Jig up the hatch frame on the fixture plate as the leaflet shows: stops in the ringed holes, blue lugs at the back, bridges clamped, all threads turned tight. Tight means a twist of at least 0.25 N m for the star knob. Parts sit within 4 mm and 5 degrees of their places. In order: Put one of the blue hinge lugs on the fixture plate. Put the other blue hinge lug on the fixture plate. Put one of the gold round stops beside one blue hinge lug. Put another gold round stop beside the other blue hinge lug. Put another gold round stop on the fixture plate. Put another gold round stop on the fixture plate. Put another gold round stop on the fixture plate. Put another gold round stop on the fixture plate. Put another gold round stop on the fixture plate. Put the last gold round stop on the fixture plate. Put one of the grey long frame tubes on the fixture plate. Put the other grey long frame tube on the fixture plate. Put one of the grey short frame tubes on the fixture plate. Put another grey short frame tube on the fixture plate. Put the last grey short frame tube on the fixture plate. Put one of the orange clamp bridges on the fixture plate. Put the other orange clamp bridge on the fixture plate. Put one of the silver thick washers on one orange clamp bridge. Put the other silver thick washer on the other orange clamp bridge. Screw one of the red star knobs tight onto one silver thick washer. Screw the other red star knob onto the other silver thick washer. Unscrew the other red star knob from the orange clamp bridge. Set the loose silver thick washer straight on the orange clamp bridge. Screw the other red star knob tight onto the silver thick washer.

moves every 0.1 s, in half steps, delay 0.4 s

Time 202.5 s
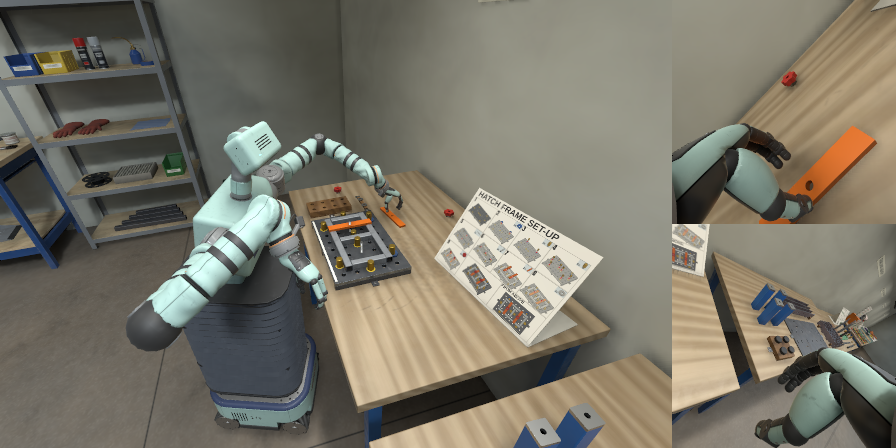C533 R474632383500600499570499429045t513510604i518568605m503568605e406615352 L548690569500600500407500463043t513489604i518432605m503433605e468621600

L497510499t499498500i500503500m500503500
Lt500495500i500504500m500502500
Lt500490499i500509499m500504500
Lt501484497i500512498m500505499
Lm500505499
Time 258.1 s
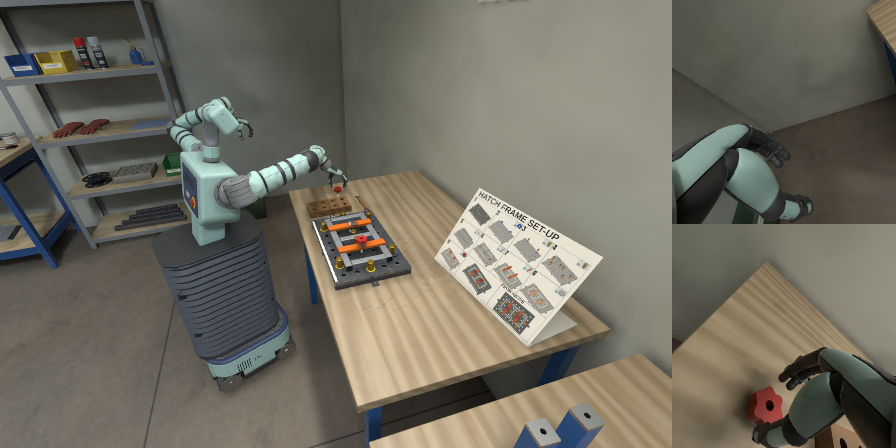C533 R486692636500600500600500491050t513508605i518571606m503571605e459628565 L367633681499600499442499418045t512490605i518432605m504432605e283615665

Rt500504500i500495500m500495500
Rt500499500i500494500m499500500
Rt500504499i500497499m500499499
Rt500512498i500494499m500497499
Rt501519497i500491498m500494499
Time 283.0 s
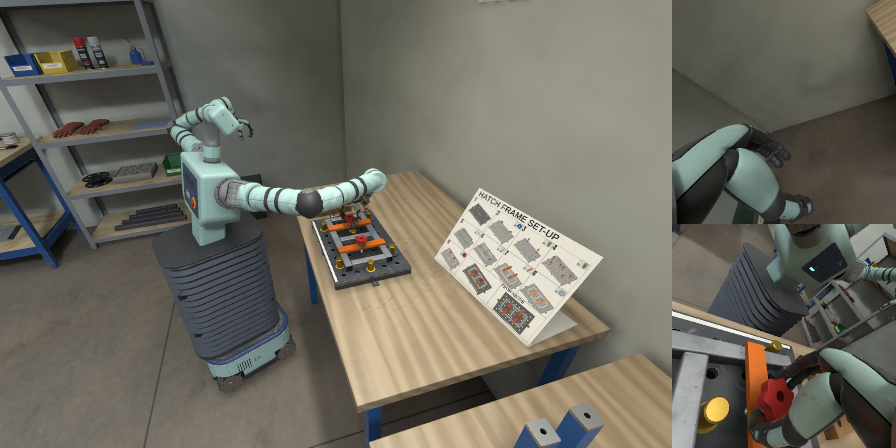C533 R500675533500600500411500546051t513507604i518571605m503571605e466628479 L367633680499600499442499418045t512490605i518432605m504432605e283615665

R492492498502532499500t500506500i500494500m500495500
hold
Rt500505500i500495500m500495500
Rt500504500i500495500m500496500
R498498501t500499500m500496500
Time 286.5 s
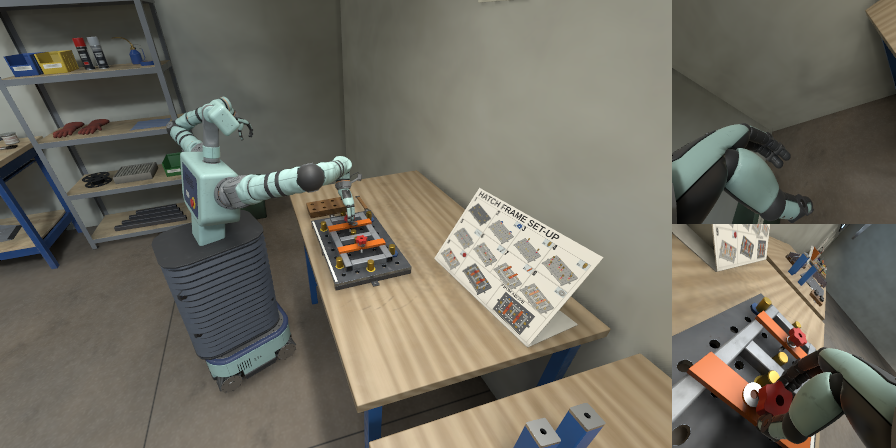C533 R499675533499600500537500407034t514515604i517562605m504562605e465610486 L367633680499600499442499418045t512490605i518432605m504432605e283615665

R497494499
R498490501t500517497i500488498m500492498
R497486499500500500500t500513498i500490498m500493498
R497480499
R497472499t501515497m500494498
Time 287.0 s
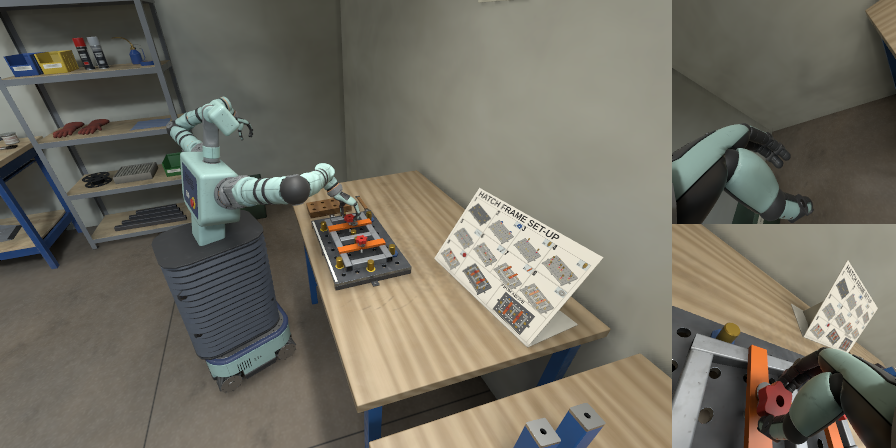C533 R499675533499600499594500466034t513515604i517562605m504562605e457611471 L367633680499600499442499418045t512490605i518432605m504432605e283615665

R499464498i500491498
R499460498
R499464498
R497468499
R497478499
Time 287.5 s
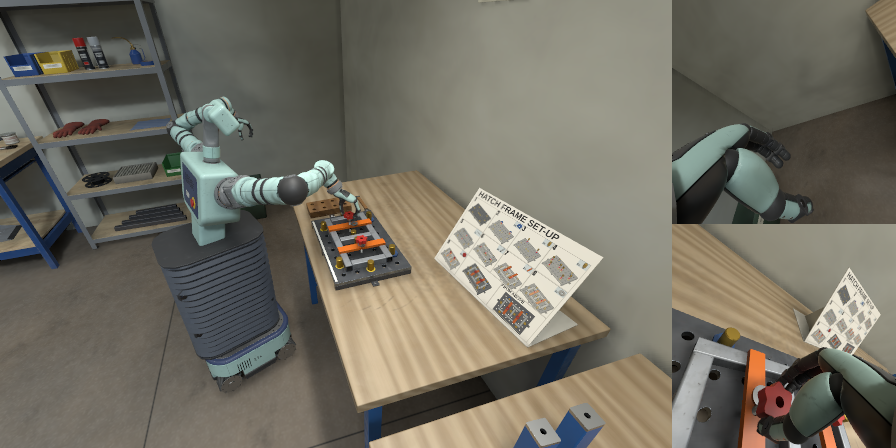C533 R499670533499600499594501466035t512514604i518561605m503561605e455610470 L367633680499600499442499418045t512490605i518432605m504432605e283615665

R499486498
hold
R499494498
hold
hold
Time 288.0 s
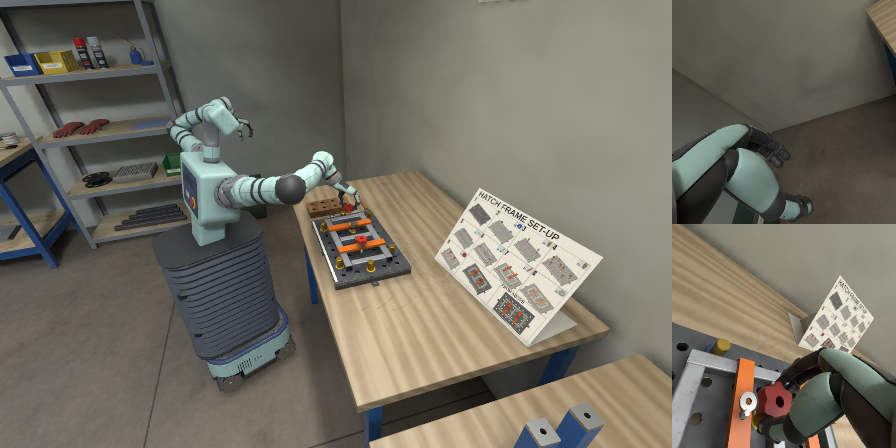C533 R499662533499600499594501466035t512514604i518561605m503561605e454610470 L367633680499600499442499418045t512490605i518432605m504432605e283615665

hold
hold
R497496499t502515497
hold
R497496499
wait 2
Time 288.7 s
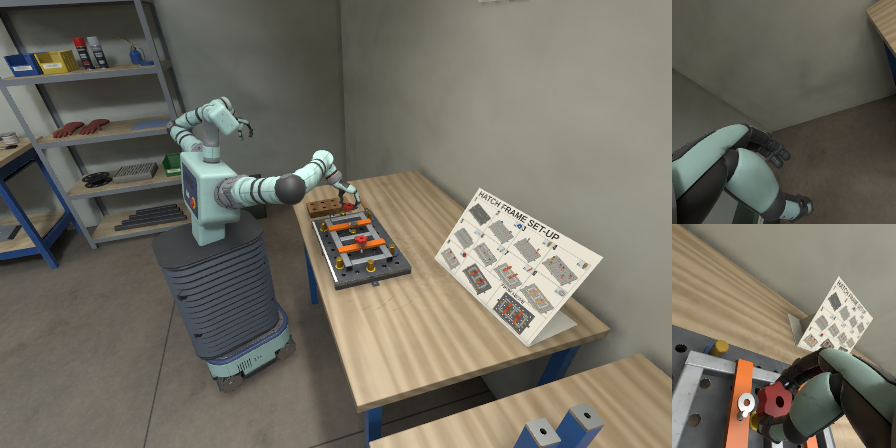C533 R499662533499600499594501466035t512514604i518561605m503561605e454609470 L367633680499600499442499418045t512490605i518432605m504432605e283615665

B501497496
B506488485
B512474470
B516462457
B519453447
B522448440
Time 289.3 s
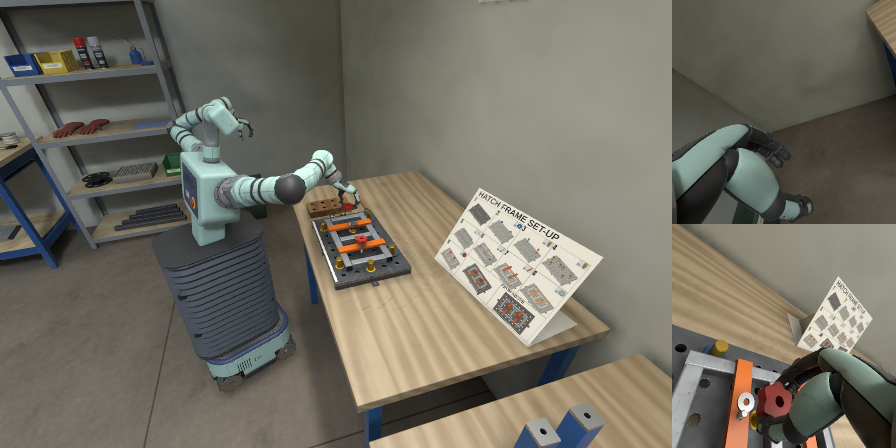C533 R499661531500600499594500465035t513514604i518561605m503561605e455609466 L369633680500600499441499419045t512490605i518432605m504432605e288615666

R495494496502500499500 B522447438
B520450442
R490492503 B518456449
B515466461
B510478475
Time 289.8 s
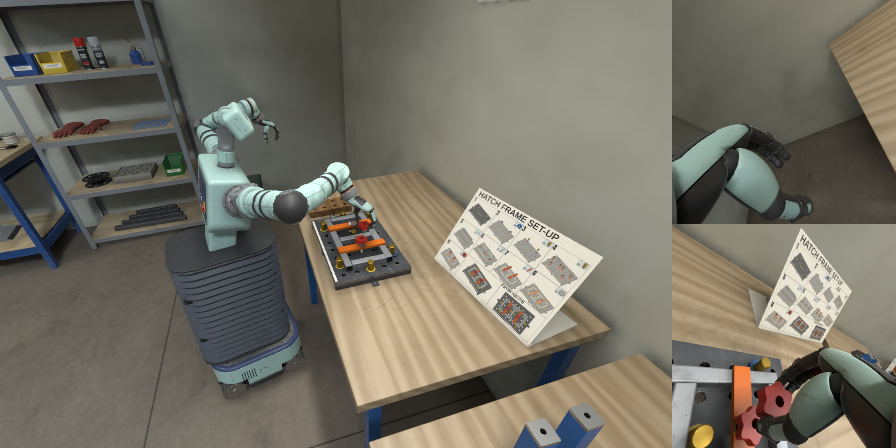C533 R515662487499600500585501448035t513514604i518561605m503561605e458610430 L415633658499600499427499432045t512490605i518432605m504432605e335615659

hold
hold
hold
hold
hold
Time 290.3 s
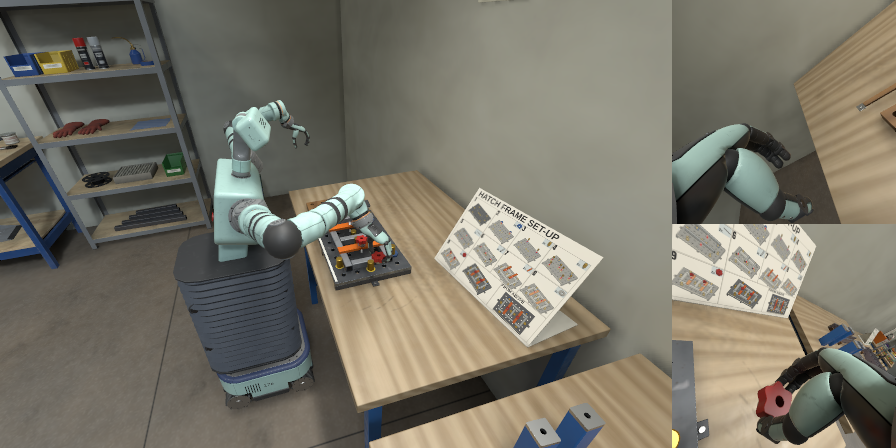C533 R520662450499600501576501436035t513514604i518561605m503561605e456609407 L447633634499600500418499443045t512490605i518432605m504432605e362615650

hold
hold
hold
hold
Lt500501500i500498501m500501500
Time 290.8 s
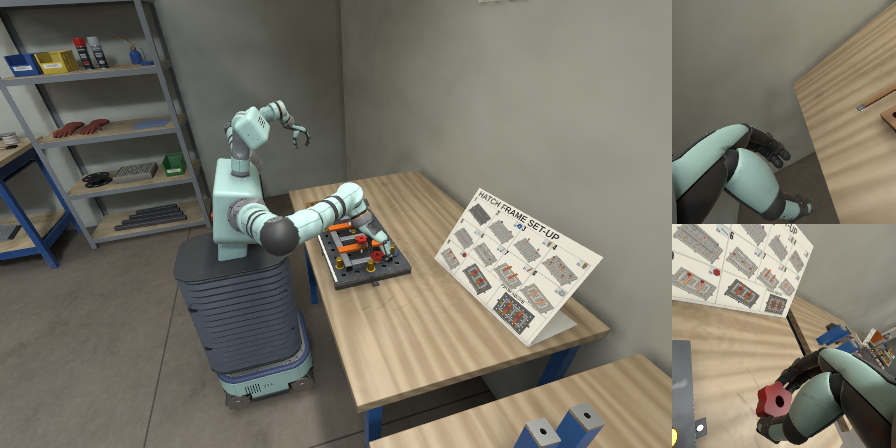C533 R520662452499600500577501436035t513514604i518561605m503561605e456610408 L446633636499600499418499443045t512490605i518432605m504432605e363615650

Lt500506500i499493501m500510496
Lt500513500i497486500m500522483
Rt502515498i499491498 Lt500518499i495482498m501528468
Lt500516498i496486498m502521466
Lm501510474
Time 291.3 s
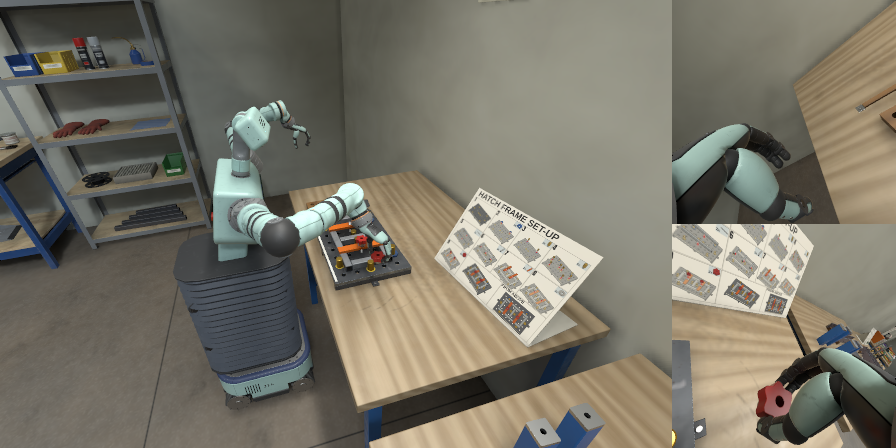C533 R520661452499600500577501436035t513514604i518561605m503561605e456609408 L446633636499600499418499443046t512490605i518431606m504433605e362615650

hold
Lm500501494
Lt500499500
L507500492t501491500i500505502
L520506479t501487496i500510498
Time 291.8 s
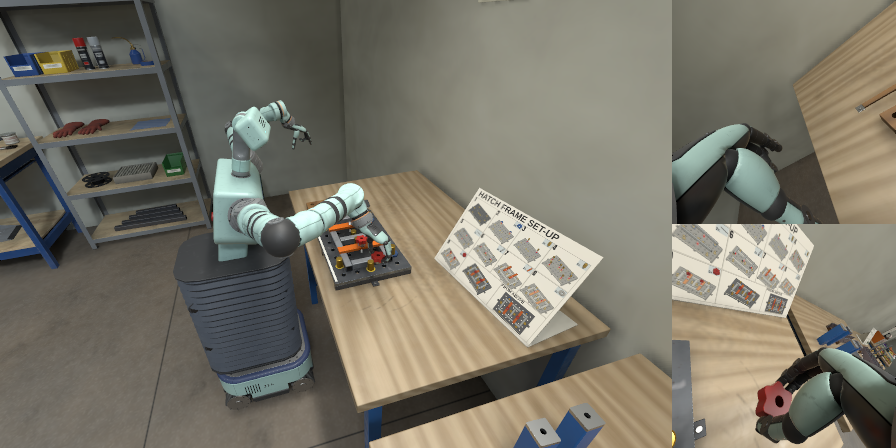C533 R520662452499600500577501436035t514513605i518561605m503561605e456609408 L446633636499600499418499443060t512510603i513411604m505463566e362615650

L541514459t500484489i500511495
L563522437500498500500t500487488i500511489
L578528422t500489490i500510488
L583532416t500496495i500510491
L584532413501498497500t500498498i500504496
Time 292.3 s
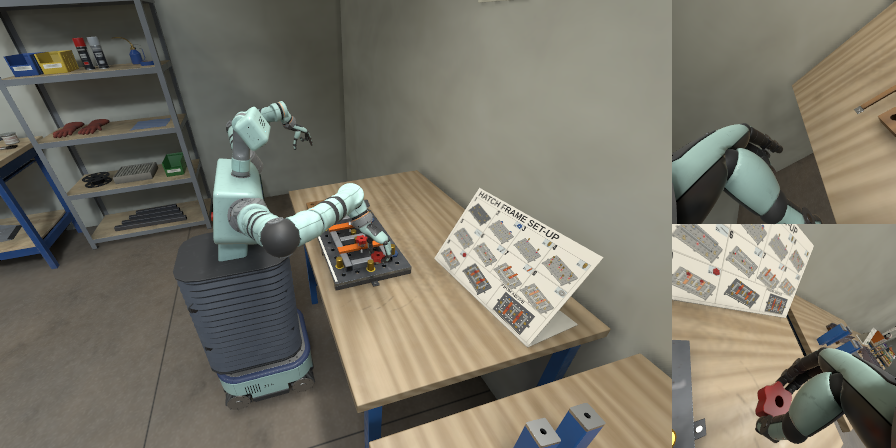C533 R520661452499600500577501436035t514513605i518561605m503561605e456609408 L450634632499600499418499443045t513500602i513420605m505464562e369612652

L583532412t500498500i500503499e646478475
L581532408499498498500t500498500e640480460
L579532407t500496499i500504499m500500498
Rt500516497m501496499 L572534404t500499500i500501500m500499500
L562536398500498496500t500498499i500503499m500500499
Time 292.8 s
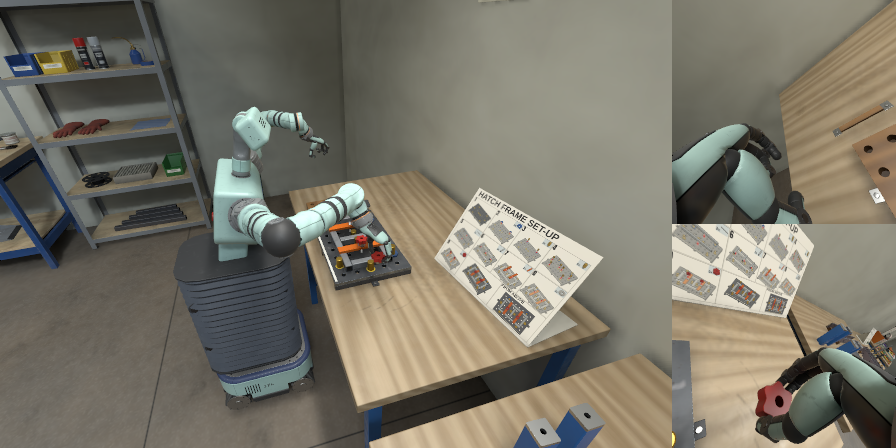C533 R520662452499600500577501436035t514513605i518561605m503561605e456609408 L472643611498600500419499441027t513488590i513433591m505464562e407604651

L550536394t500501500i500499500m500500501
L537536387
L531536384499498498500
L525536382
L520536381e566522389
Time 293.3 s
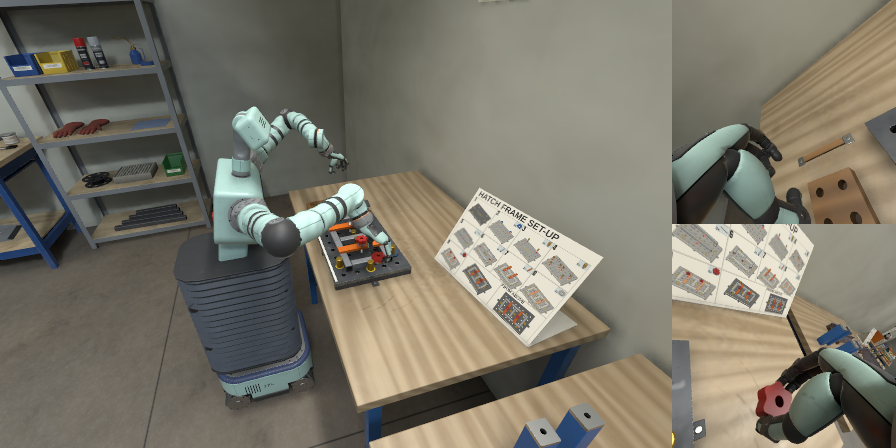C533 R520662452499600500577501436035t513514605i518561605m504561605e456609408 L494655581499600500420499440022t513485590i514437591m505463562e440602632

L516536383e554530389
L515536393498498497500
L512536408
L507530434
L502520467
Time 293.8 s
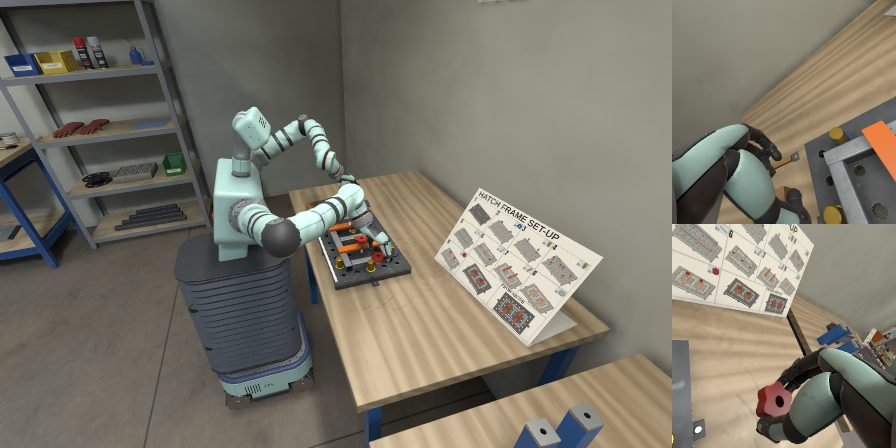C533 R520662452499600500577501436035t513514605i518561605m504561605e456610408 L501665551499600501421499439024t513486590i513435591m505464562e460605602

L501510490
hold
hold
L497496502500500500500
hold
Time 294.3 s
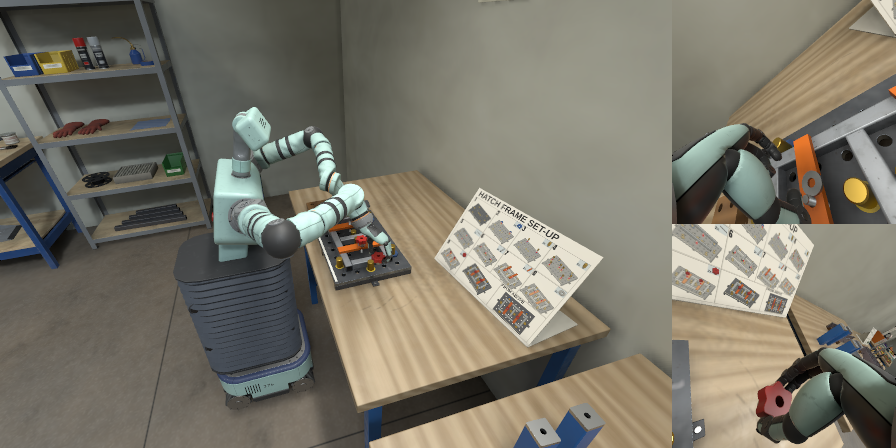C533 R520662452499600500577501436035t513514605i518561605m504561605e456609408 L503674533500600500422500438024t513486590i513435591m505464562e464609587

hold
hold
hold
hold
hold
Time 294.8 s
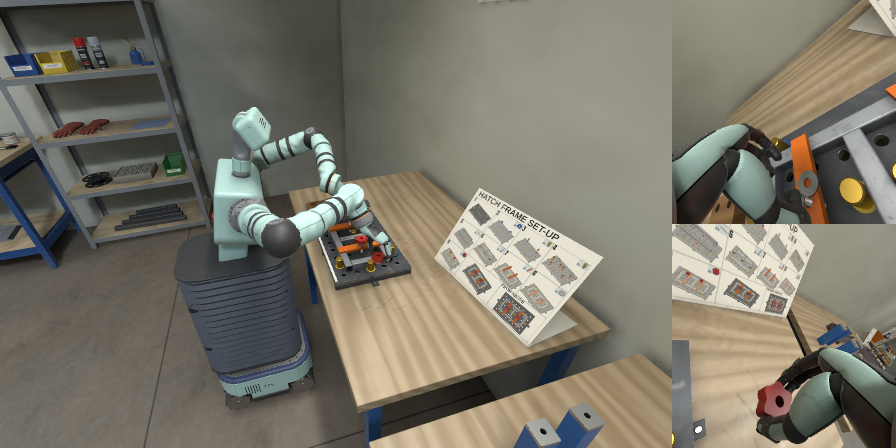C533 R520662452499600500577501436035t513514605i518561605m504561605e456609408 L504674533500600500422500438024t513486590i513435591m505464562e464609587

L498506504
L498518504
L497530502
L497536502
L498532501e508534502
L498522501
L498510504
